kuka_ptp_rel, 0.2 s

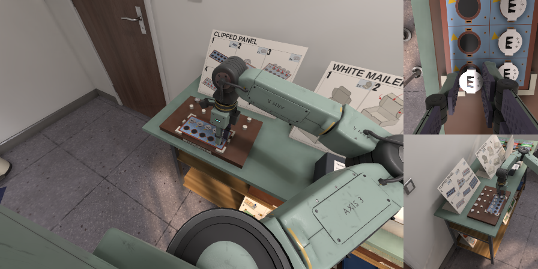R joints 49 96 -76 125 -77 98 -1, 594 91 68, 0 0 -100, 98 -19 0, 25. Torso joints 593. Base. Camera 228 27 518, 60 23 -77, 35 -94 0

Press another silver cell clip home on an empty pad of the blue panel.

PTP_REL {A1 -0.18, A2 -0.18, A3 -0.61, A4 0.52, A5 -0.70, A6 -0.36, A7 -0.41}
GRIP(14.9)
